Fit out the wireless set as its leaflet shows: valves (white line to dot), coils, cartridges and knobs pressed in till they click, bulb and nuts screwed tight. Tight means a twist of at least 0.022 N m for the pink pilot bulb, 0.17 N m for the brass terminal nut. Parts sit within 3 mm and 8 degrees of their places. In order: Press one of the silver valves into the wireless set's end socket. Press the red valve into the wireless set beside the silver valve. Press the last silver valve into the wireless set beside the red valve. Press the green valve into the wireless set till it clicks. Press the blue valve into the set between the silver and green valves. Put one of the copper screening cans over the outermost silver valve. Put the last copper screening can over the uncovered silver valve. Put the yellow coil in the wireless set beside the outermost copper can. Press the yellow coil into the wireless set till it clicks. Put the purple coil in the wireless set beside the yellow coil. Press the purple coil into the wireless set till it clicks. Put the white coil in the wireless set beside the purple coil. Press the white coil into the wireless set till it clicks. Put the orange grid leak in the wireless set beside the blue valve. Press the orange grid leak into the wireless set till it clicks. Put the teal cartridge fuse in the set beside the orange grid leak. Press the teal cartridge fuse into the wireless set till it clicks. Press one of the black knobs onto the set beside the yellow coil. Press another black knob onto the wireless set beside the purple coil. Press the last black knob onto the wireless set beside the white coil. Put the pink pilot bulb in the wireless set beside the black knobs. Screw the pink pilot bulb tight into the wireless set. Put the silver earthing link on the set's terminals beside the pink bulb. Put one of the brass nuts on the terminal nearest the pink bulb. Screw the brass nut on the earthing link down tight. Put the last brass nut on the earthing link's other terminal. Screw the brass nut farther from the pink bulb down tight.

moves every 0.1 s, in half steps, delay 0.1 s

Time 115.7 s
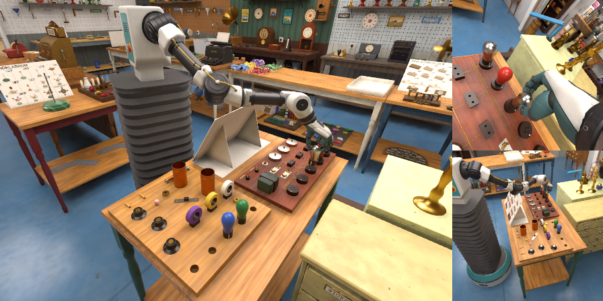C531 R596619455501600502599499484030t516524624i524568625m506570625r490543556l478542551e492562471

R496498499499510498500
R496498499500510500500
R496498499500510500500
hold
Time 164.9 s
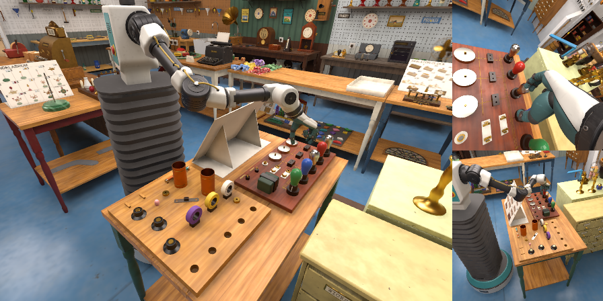C531 R579610455501600499598500519054t515512624i524581625m507581625r490540566l479539560e474559445

hold
hold
B500501498
B499508488
B497520472
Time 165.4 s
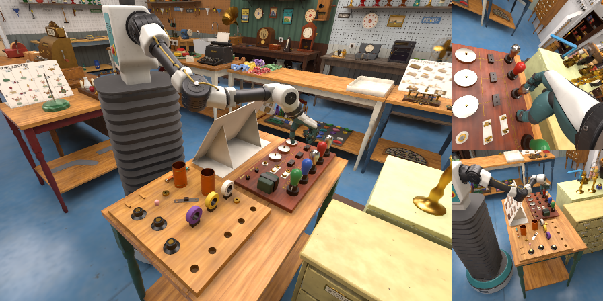C531 R579610455500600500598500519054t515512624i524581625m507581625r490540566l479539560e474559445

B495531456
B494538445
B494541440
B494539444
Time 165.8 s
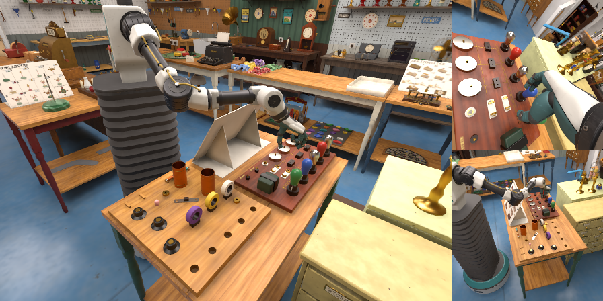C531 R561610444500600500600500507054t515512624i524581625m507581625r490540566l479539560e455559446

B495531455
B497521469
B499510485
B497508487
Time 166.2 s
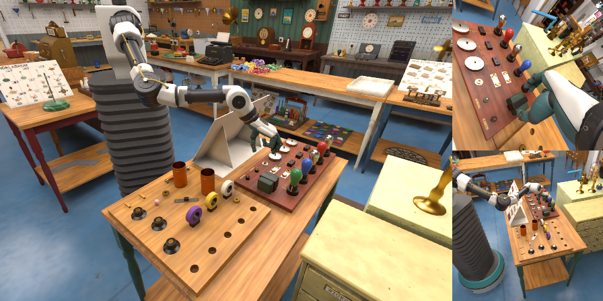C531 R537609434501600500600499493054t515512624i524581625m507581625r490540566l479539560e434559451

B491517473
B487528455
B484535444
B483539440
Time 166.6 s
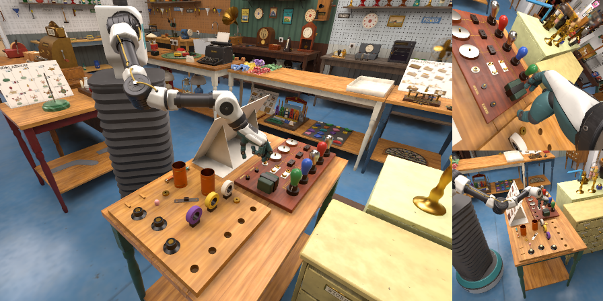C531 R524612426500600500599500485054t515512624i524581625m507581625r490540566l479539560e420559453

B484536446
B488528456
B493516473
hold
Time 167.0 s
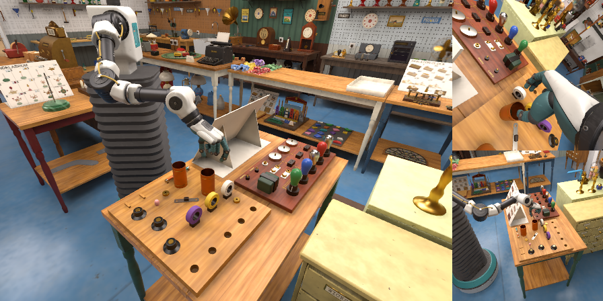C531 R488608421501600499595499469054t515512624i524581625m507581625r490540566l479539560e393559462

hold
hold
hold
hold
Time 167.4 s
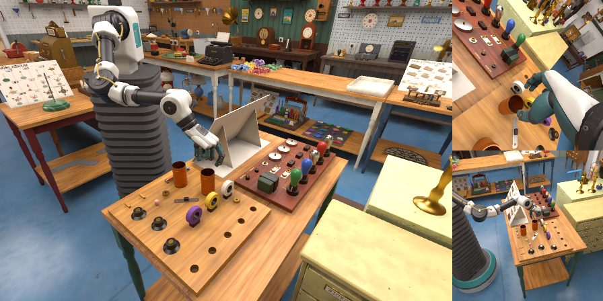C531 R487611418500600500594500467054t515512624i524581625m507581625r490540566l479539560e391559463

hold
hold
hold
hold
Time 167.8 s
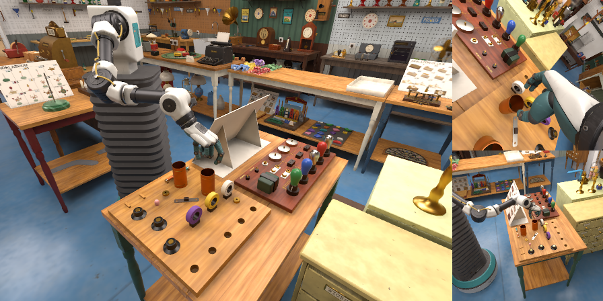C531 R486610419500600499595499467054t515512624i524581625m507581625r490540566l479539560e390559463

hold
hold
R497510505t500491500i500510500m500509500
R497524505
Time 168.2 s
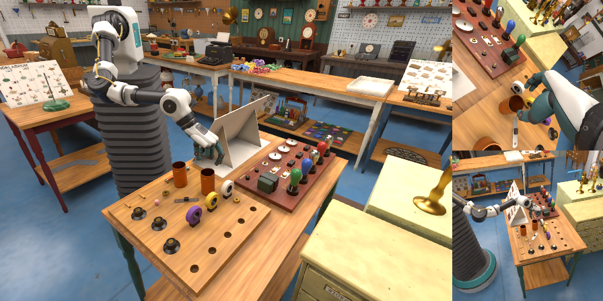C531 R486610419500600500595500467054t515512624i524581625m507581625r490540566l479539560e391559463

R497520503
R498506501
hold
hold
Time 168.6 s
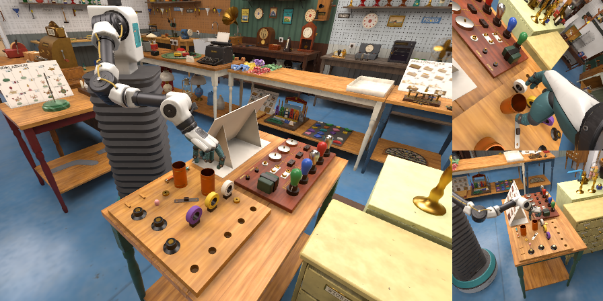C531 R486614419500600500595500467072t515503624i524590625m507590625r490540566l479539560e391561464

hold
R497516503
R497536503
R497546503501500502500
